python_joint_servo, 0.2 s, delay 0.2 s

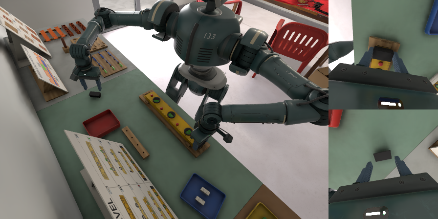R joints 70 70 -75 102 -97 88 -2, 437 -370 62, 1 1 -100, 56 -83 0, 63. L joints 102 57 -118 124 -94 72 -38, 363 230 44, 0 1 -100, 97 -25 -1, 53. Torso joints 364. Base. Camera 763 296 707, -53 -35 -77, -60 80 5
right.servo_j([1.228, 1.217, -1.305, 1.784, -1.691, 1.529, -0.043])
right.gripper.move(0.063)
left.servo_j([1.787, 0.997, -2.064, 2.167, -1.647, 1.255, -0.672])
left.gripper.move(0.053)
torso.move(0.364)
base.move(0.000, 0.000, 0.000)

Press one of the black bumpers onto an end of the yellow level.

right.servo_j([1.190, 1.211, -1.321, 1.778, -1.725, 1.480, -0.030])
left.servo_j([1.787, 0.991, -2.065, 2.168, -1.648, 1.258, -0.664])
left.gripper.move(0.044)
